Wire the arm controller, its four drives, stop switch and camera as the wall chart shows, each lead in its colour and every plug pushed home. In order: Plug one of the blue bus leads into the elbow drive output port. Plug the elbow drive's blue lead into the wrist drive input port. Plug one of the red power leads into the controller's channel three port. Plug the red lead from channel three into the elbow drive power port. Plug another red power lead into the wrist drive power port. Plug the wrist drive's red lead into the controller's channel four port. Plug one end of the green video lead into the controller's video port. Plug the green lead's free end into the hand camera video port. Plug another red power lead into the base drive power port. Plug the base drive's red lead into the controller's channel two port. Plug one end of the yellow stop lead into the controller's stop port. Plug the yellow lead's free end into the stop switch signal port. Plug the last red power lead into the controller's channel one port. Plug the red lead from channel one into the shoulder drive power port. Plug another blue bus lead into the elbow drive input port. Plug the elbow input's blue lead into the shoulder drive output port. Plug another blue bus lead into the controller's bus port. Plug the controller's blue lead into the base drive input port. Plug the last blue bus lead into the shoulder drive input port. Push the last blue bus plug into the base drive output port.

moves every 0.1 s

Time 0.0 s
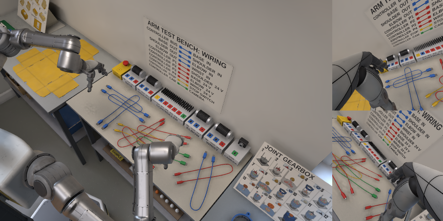C552 R504750384500600500540500592103t509490633i525612635m507613635r489613631e474743287 L419727468500600500460500408104t509510633i525388635m506387635r489387631e327677478

R498499499 L498499499
Ri499500500m500498500
Ri497500500m499479498r500489501
Ri494500500m498453484r499455493
Ri493500499m500443458r499438468
Rm501461455r500449443
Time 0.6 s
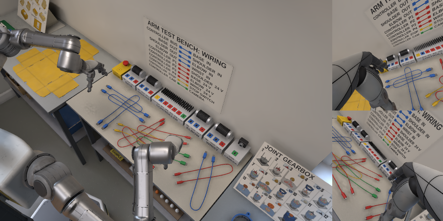C552 R504750384500600500540500592086t509490633i520612635m505574625r488579628e474743286 L419727468500600500460500408104t509510633i525388635m506387635r489387631e327677478

Rm502485469r500478451
Rr501496479
Rm500499493r501500494
Rr501501497
Rt500503501i499495502m500500497 L498499500
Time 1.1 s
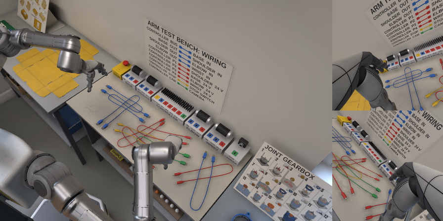C552 R504750384500600500540500592073t509490633i517612634m506547581r489543572e474743287 L419727468500600500460500408104t509510633i525388635m506387635r489387631e327677478

Rt501506501i500490502 L491500503500500499500
Rt502509501i500487501 L481501508499500498500
R498498500t502510500i500489500 L471501512499500497500
Rt502509499i500491499 L464502515499500497500
Rt502509500i500491500 L458502518498500496500
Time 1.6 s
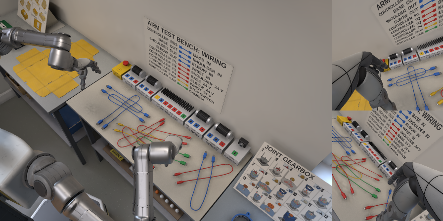C552 R504750384500600500540500592051t511503634i516595635m507547580r489544571e474743287 L408728473504600499460501408104t509510633i525388635m506387635r489387631e314679482

Rt502509500i500490500 L453503521497501495500
Rt502510500i500490500 L450503522497501494500
Rt502510500i500490500 L449503522497500494500
Rt502510500i500490500 L449503522497500494500
Rt501508500i500489500 L450503522496501494500
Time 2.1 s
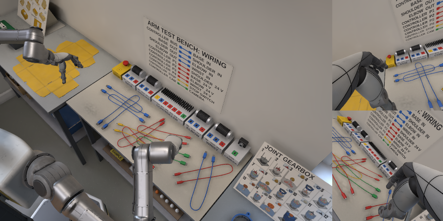C552 R504750384500600500540500592031t513517634i516581636m507547580r489544571e474743287 L384730484514599494459501409104t509510633i525388635m506387635r489387631e279687486

Rt501507500i500495500 L450504522496501494500
Rt501508500i500495500 L449504522497500493500
Rt499500500i500496499 L449504522497500493500
Rt501514497i502481495m500500498r500500498 L449504522496500493500
Rt500501500i499499500m500501500r500499500 L449503523496500493500
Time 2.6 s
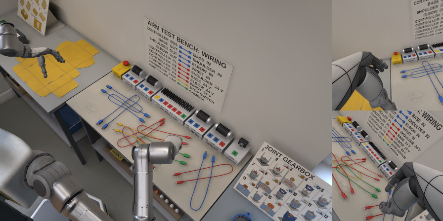C552 R504750384500600500540500592012t515528634i517566634m507547579r489544571e474743286 L355732498528595487458500409104t509510633i525388635m506387635r489387631e243696475

Rt500502501m500500501r500500501 L450504523497501494500
Rt500507499i500497499m499500500r500500501 L450504522497501494500e459501464
Rt500501500i500503500m500499500 L452504521497500494500e466500466
L456503519498500496500e474501472
Rt499496501m500500501 L462503516499500497500
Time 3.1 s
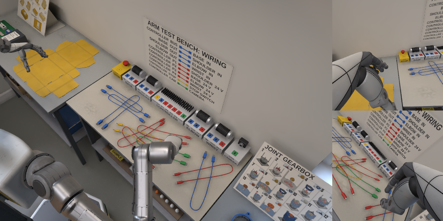C552 R504750384500600500540500592009t516532634i517568635m507547580r489543571e474743287 L329734510537591482457500410104t509510633i525388635m506387635r489387631e222698457

L470502513499500498500
L477502510499500499500
L486501506
hold
L499499499
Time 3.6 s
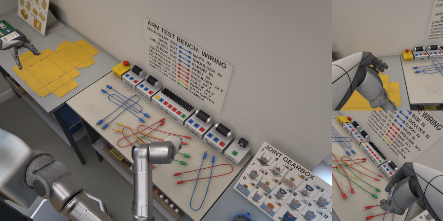C552 R504750384500600500540500592011t515531634i517570635m507547581r489543571e474743287 L319735515539590481457500410104t509510633i525388635m506387635r489387631e217697451

hold
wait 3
R499498498 L499499498
hold
hold
hold
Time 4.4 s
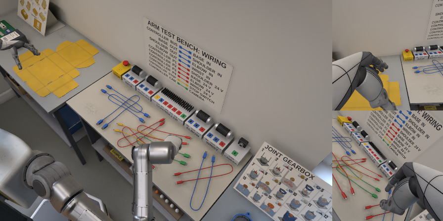C552 R504750384500600500540500592011t515531634i517570635m507547581r489543571e474743286 L319735514539590481457500410104t509510633i525388635m506387635r489387631e217697451

R507506503501505502500
R515513506502510503500
R520516508503514504500
R521517508504516505500
R520517507504517505500
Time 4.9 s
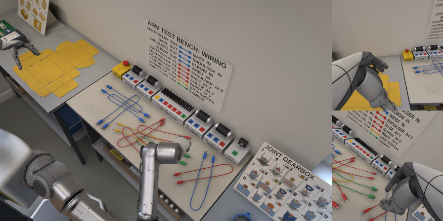C552 R511757387493600504557500582011t515531634i517570635m507547581r489543571e475744288 L319735515539590481457500410104t509510633i525388635m506387635r489387631e217697451

R519516506505518505500
R518515506506518505500
R516514506505518504500
R515514506505518503500
R515514505506518503500
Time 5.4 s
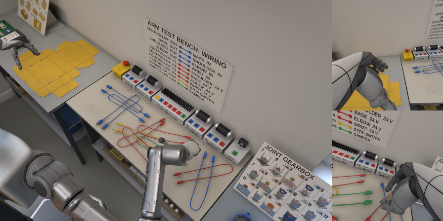C552 R522766392487597518583500556011t515531634i517570635m507547581r489543571e476749291 L319735515539590481457500410104t509510633i525388635m506387635r489387631e217697451

R515515504507518503500
R514514505507517503500
R513514505507517502500
R513514505507518502500
R512515504507517502500
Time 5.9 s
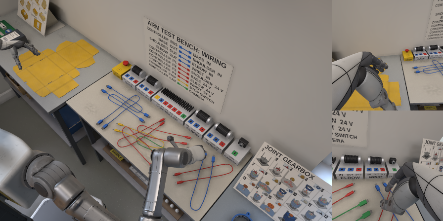C552 R530774396490593535596500526011t515531634i517570635m507547581r489543571e475758295 L319735515539590481457500410104t509510633i525388635m506387635r489387631e217697451

R513515504506517501500
R513516505506518500500
R512516505507518500500
R512517505507517500500
R512518505507517499500
